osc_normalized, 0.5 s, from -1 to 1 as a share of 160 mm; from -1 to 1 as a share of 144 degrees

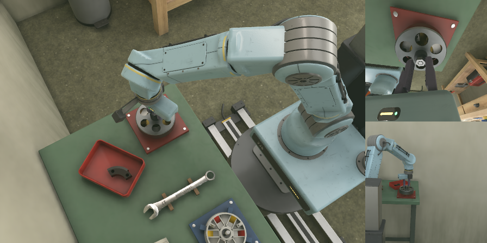R 470 -247 905, 1 0 -100, 38 -92 0, 25. Camera 590 115 1692, -20 -34 -92, -86 51 1

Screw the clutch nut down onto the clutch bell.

[0.038, 0.060, 0.002, -0.003, 0.001, 0.431, 0.30]
